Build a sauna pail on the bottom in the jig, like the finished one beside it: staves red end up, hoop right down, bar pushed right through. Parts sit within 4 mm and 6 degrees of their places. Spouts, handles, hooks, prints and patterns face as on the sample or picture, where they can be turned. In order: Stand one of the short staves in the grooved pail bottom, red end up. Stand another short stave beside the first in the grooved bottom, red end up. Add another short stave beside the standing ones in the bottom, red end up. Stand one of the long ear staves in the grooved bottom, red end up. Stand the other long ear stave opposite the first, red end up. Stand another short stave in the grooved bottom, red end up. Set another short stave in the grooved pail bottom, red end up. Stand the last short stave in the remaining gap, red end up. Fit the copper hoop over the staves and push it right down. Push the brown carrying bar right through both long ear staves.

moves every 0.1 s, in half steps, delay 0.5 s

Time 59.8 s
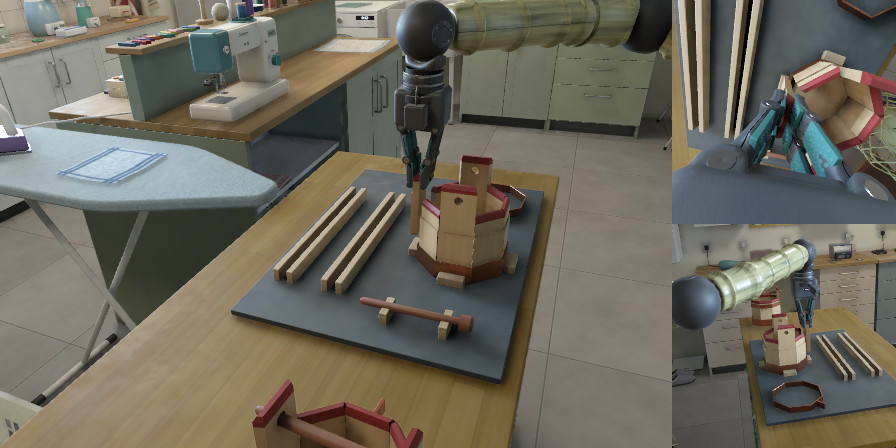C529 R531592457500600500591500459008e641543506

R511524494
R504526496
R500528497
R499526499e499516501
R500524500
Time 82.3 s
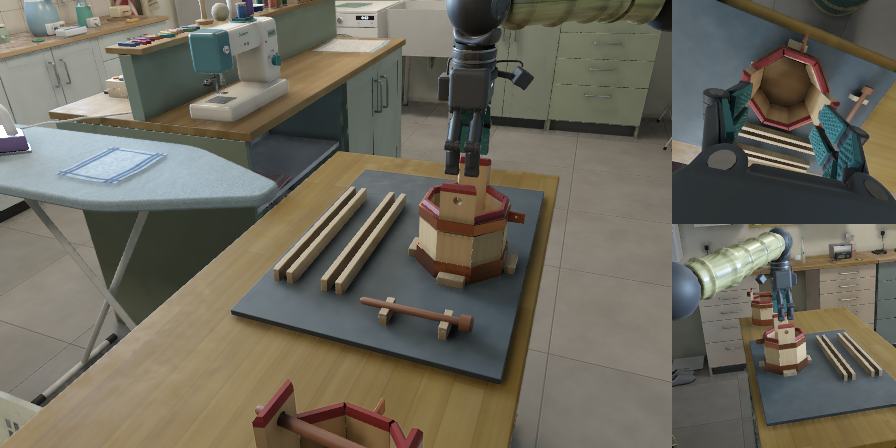C529 R548581450501600501463502407083e652533508

R496544414515414470470e426450427
R529544414512418467500e449444435
R555538436508428466500e473452455
R567530464506440470500e493450469
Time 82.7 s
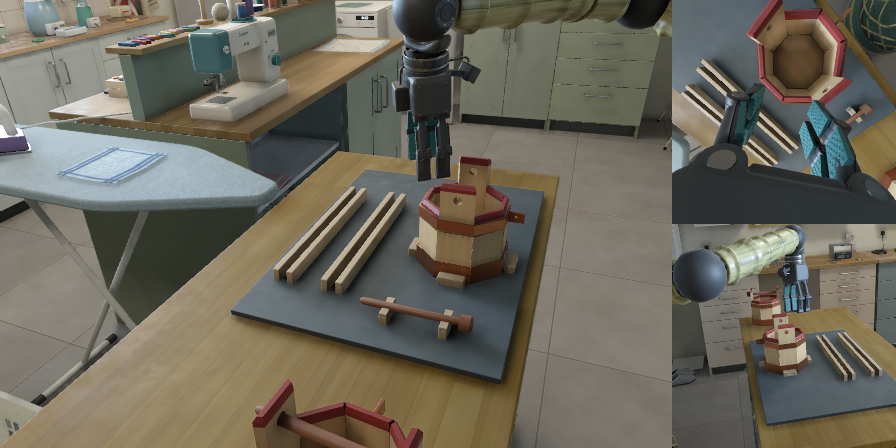C529 R530583446508599515515514402045e630530497

R551528490504462479500e504468487
R527524506501484490500
R509516508498496496500
R502506504
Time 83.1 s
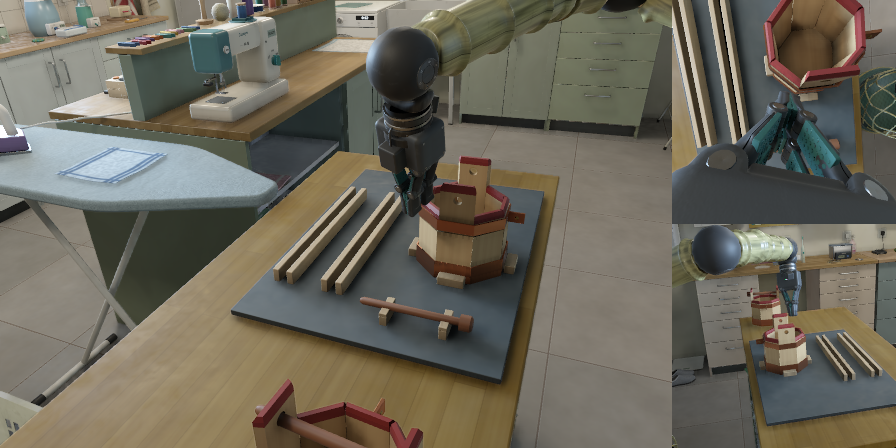C529 R527592429515593533573512433000e614519482

hold
hold
R504512504
R509524508
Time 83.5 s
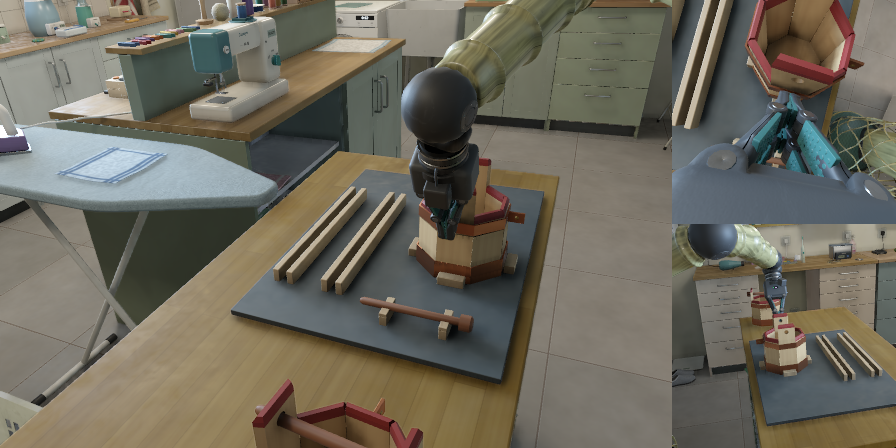C529 R538598425518589542591501459000e613512478

R507520510
R504512507
R503514506
R502520504e496514504
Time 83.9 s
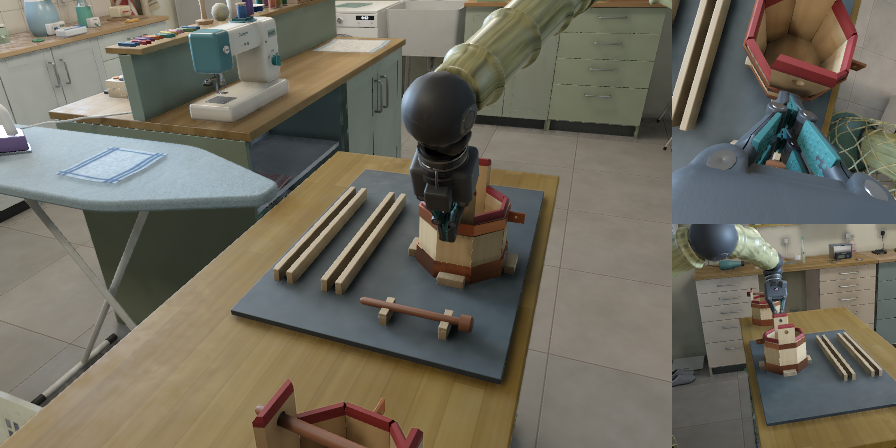C529 R538599426519589541591500459000e614513479

R502520504
hold
hold
R504516507
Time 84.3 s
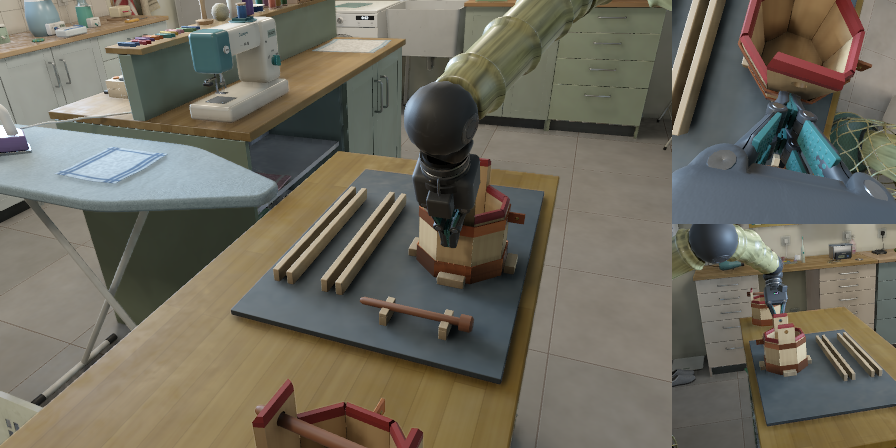C529 R539603427519589541591500459000e614514480

R506514508
R506514511
R506512511
hold
